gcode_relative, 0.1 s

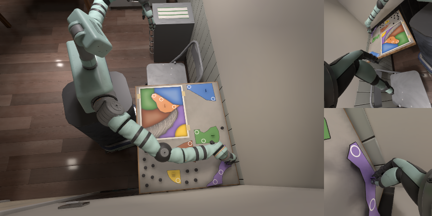R 595 -624 38, -8 -35 -93, 97 -24 0, 0, tips 13 32 105, 18 44 106, 3 46 105. L 401 269 283, 0 0 -100, -27 96 0, 81, tips 13 10 103, 18 -89 104, 3 -90 105. Base. Camera 161 -578 1137, 16 33 -93, 94 -32 4

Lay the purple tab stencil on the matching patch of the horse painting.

T1 G91 G1 X-2.0 Y4.1 Z9.3 A0.0 B0.0 C0.0 S0.0
